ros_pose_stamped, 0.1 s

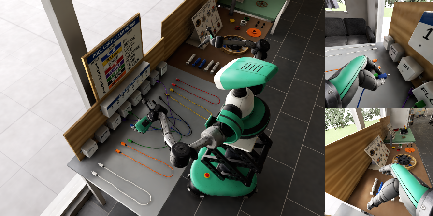R 494 -399 264, 70 1 -71, 1 -100 0, 96, tips 15 -12 123, 21 106 124, 4 106 125, -13 107 122, -28 104 102. L 566 377 110, 64 -1 -77, 1 -100 2, 3, tips 15 -33 124, 16 -56 126, 7 -45 63, -10 -43 56, -22 -41 51. Base. Camera -14 975 1353, 32 -52 -79, -85 -53 0
right_pose: {position: {x: 0.4945, y: -0.3990, z: 0.2640}, orientation: {x: -0.925, y: -0.002, z: -0.381, w: 0.003}}
right_gripper: {position: 0.0960}
right_thumb: {thumb_x: 0.0150, thumb_y: -0.0121, thumb_z: 0.1230}
right_index: {index_x: 0.0211, index_y: 0.1057, index_z: 0.1242}
right_middle: {middle_x: 0.0040, middle_y: 0.1064, middle_z: 0.1253}
right_ring: {ring_x: -0.0125, ring_y: 0.1068, ring_z: 0.1216}
right_little: {little_x: -0.0282, little_y: 0.1044, little_z: 0.1022}
left_pose: {position: {x: 0.5660, y: 0.3770, z: 0.1102}, orientation: {x: 0.941, y: 0.006, z: 0.340, w: 0.007}}
left_gripper: {position: 0.0030}
left_thumb: {thumb_x: 0.0154, thumb_y: -0.0326, thumb_z: 0.1244}
left_index: {index_x: 0.0159, index_y: -0.0564, index_z: 0.1257}
left_middle: {middle_x: 0.0067, middle_y: -0.0449, middle_z: 0.0631}
left_ring: {ring_x: -0.0099, ring_y: -0.0425, ring_z: 0.0562}
left_little: {little_x: -0.0218, little_y: -0.0414, little_z: 0.0510}
base: {forward: 0.0000, left: 0.0000, turn_left: 0.000}

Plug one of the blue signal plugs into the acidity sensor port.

right_pose: {position: {x: 0.4946, y: -0.3994, z: 0.2635}, orientation: {x: -0.925, y: -0.002, z: -0.381, w: 0.003}}
right_thumb: {thumb_x: 0.0149, thumb_y: -0.0120, thumb_z: 0.1231}
right_index: {index_x: 0.0211, index_y: 0.1056, index_z: 0.1243}
right_middle: {middle_x: 0.0039, middle_y: 0.1063, middle_z: 0.1253}
right_ring: {ring_x: -0.0126, ring_y: 0.1067, ring_z: 0.1216}
right_little: {little_x: -0.0282, little_y: 0.1043, little_z: 0.1022}
left_pose: {position: {x: 0.5895, y: 0.3867, z: 0.0726}, orientation: {x: 0.940, y: 0.006, z: 0.341, w: 0.007}}
left_gripper: {position: 0.0000}
left_thumb: {thumb_x: 0.0174, thumb_y: -0.0491, thumb_z: 0.1194}
left_index: {index_x: 0.0189, index_y: -0.0412, index_z: 0.1204}
left_middle: {middle_x: 0.0067, middle_y: -0.0448, middle_z: 0.0629}
left_ring: {ring_x: -0.0102, ring_y: -0.0424, ring_z: 0.0567}
left_little: {little_x: -0.0215, little_y: -0.0417, little_z: 0.0516}
base: {forward: -0.0001, left: 0.0000, turn_left: 0.000}
